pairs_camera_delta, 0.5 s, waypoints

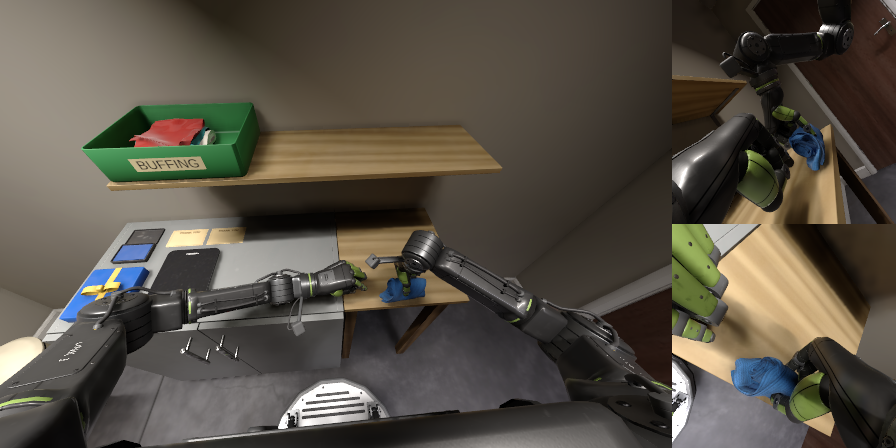R 194 182 637, 16 89 43, 1 -44 90, 7, tips 15 32 124, 16 63 125, 7 45 63, -10 43 56, -22 42 51. L 75 176 622, 72 33 61, -66 60 45, 0, tips 21 -44 80, 17 -47 124, 6 -43 74, -10 -40 66, -22 -38 60. Base. Camera 1441, 0 -67 -75

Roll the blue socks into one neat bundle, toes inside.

R: position x=-1 y=-4 z=+8 rotation rx=-17.5 ry=+1.7 rz=-1.4 grip=-7 thumb thumb_x=+1 thumb_y=+9 thumb_z=-3 index index_x=+1 index_y=-9 index_z=-3 middle middle_x=+0 middle_y=+0 middle_z=+0 ring ring_x=+0 ring_y=+0 ring_z=+0 little little_x=+0 little_y=+0 little_z=+0 | L: position x=+0 y=+0 z=+0 thumb thumb_x=+0 thumb_y=-1 thumb_z=+1 index index_x=+0 index_y=-1 index_z=+1 middle middle_x=+0 middle_y=+0 middle_z=+0 ring ring_x=+0 ring_y=+0 ring_z=+0 little little_x=+0 little_y=+0 little_z=+0 | base forward=+0 left=+0 turn_left=+0.0
